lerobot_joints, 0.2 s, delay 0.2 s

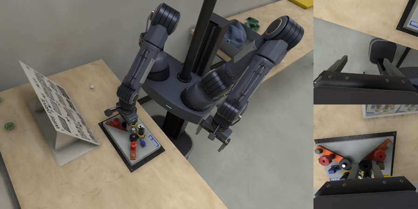R joints -57 57 -42 103 26 41 19, 418 -13 931, 0 0 -100, -21 -98 0, 37. L joints -10 -5 -36 138 -32 41 -2, 241 331 994, 0 0 -100, 0 -100 0, 110. Torso joints 586. Base. Camera 834 376 1791, -55 -33 -77, -65 75 15
{"right_j1.pos": -57.1, "right_j2.pos": 57.3, "right_j3.pos": -41.6, "right_j4.pos": 103.5, "right_j5.pos": 25.9, "right_j6.pos": 40.8, "right_j7.pos": 18.8, "right_grip.pos": 33, "left_j1.pos": -9.9, "left_j2.pos": -4.6, "left_j3.pos": -35.6, "left_j4.pos": 137.9, "left_j5.pos": -32.3, "left_j6.pos": 41.5, "left_j7.pos": -2.2, "left_grip.pos": 100, "t1.pos": 586.1, "forward.pos": 0.0, "left.pos": 0.0, "turn_left.pos": 0.0}

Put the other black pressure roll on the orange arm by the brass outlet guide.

{"right_j1.pos": -56.1, "right_j2.pos": 58.3, "right_j3.pos": -40.7, "right_j4.pos": 103.6, "right_j5.pos": 26.4, "right_j6.pos": 39.4, "right_j7.pos": 18.3, "right_grip.pos": 25, "left_j1.pos": -9.9, "left_j2.pos": -4.6, "left_j3.pos": -35.6, "left_j4.pos": 137.9, "left_j5.pos": -32.3, "left_j6.pos": 41.5, "left_j7.pos": -2.2, "left_grip.pos": 100, "t1.pos": 586.1, "forward.pos": 0.0, "left.pos": 0.0, "turn_left.pos": 0.0}
